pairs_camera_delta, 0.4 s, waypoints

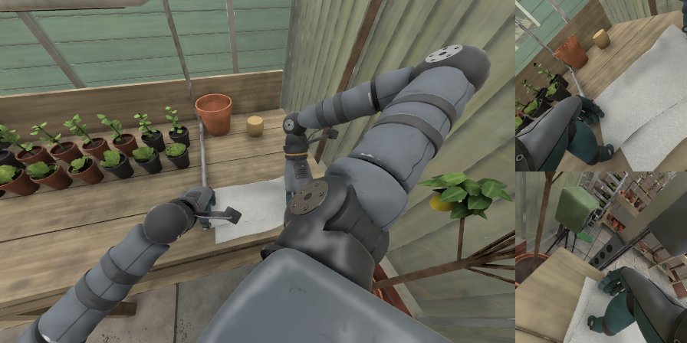R 125 84 518, 0 65 76, 15 75 -64, 52, tips 15 13 125, 21 80 125, 4 80 125, -13 81 121, -28 83 109. L -136 119 491, 0 61 79, 6 79 -61, 52, tips 14 -13 124, 21 -80 125, 4 -80 125, -12 -81 122, -27 -83 109. Camera 468, 0 -64 -77

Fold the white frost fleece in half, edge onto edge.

R: position x=+0 y=+3 z=+3 rotation rx=-0.1 ry=+0.1 rz=+0.0 grip=-8 thumb thumb_x=+0 thumb_y=+9 thumb_z=-1 index index_x=+0 index_y=-4 index_z=+0 middle middle_x=+0 middle_y=-2 middle_z=+0 ring ring_x=+0 ring_y=-6 ring_z=+0 little little_x=+0 little_y=-6 little_z=+0 | L: position x=-2 y=+2 z=+4 rotation rx=-0.1 ry=-0.5 rz=-0.5 grip=-11 thumb thumb_x=+2 thumb_y=-11 thumb_z=-1 index index_x=+0 index_y=+6 index_z=-1 middle middle_x=+0 middle_y=+3 middle_z=+0 ring ring_x=+0 ring_y=+6 ring_z=+0 little little_x=+0 little_y=+6 little_z=+0
